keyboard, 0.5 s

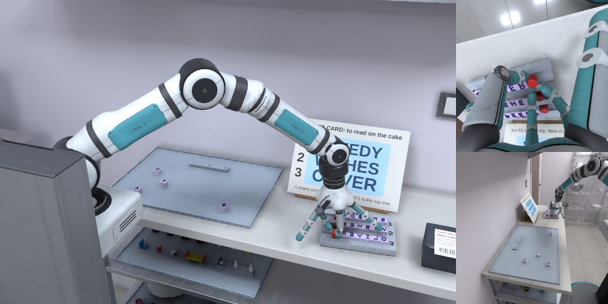R 295 814 1118, 11 99 -2, -4 2 100, 34, tips 0 -25 146, 112 -36 130, 15 20 147, -15 21 147, -111 -36 130. Base. Camera 860, -1 45 89, 100 2 0

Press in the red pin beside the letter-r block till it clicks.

> r10 i1 e12 j6 x1 little -2 0 -2
